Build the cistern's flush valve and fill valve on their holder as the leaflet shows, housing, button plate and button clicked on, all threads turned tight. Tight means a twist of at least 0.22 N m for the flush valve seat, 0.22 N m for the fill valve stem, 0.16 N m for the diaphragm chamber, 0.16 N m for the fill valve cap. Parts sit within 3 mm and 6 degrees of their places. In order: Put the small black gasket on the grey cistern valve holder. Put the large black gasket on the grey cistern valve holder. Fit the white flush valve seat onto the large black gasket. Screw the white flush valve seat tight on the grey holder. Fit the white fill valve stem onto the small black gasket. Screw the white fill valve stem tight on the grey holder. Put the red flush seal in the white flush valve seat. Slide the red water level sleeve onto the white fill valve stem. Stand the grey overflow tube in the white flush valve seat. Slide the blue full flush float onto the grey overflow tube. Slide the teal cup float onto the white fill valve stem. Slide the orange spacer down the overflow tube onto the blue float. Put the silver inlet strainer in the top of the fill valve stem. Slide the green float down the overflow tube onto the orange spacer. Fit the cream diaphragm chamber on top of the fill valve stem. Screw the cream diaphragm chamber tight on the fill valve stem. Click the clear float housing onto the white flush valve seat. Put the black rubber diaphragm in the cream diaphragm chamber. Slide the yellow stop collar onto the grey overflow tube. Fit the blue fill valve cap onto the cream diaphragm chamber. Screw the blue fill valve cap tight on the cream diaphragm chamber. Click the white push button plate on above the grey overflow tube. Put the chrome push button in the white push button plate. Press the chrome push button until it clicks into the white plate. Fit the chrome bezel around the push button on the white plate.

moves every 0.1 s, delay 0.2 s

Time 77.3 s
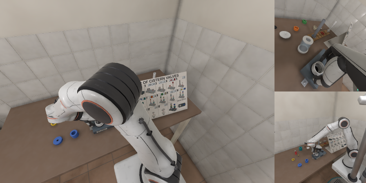C545 R436668346500600501576500565043t521523676i521611678m509563600r485558589l469556580e489540288

R502477500500474500500m500500501r500499502l500500502
R501481499500473500500m500500501r500499502l501500502
R501486499501479500500
R501492500501488500500l501499501
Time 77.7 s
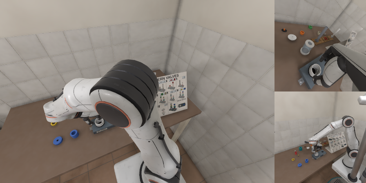C545 R436659346500600500559500581042t521522676i522610678m509562605r486558592l469556582e499536284

Rl501499501
R501499500
hold
hold
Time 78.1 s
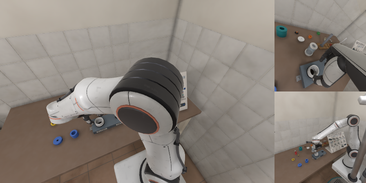C545 R436655346500600501541499591042t521522676i522610678m509562605r486557593l470555584e506534281

Rt500498500i500503501m500500502
Rt500489502i503514503m499502522
Rt500477502i506522502m498523551
Rt501474500i510529498m499568564
Rt500476497i508519498m501579544
